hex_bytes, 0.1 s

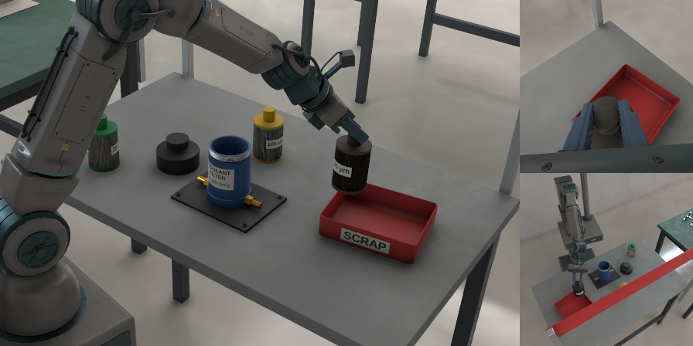R 214 741 1289, 67 71 22, 31 0 -95, 27. Camera 959, 2 55 84, 100 -4 0

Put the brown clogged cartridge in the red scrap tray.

84F8768B47E9805818D92
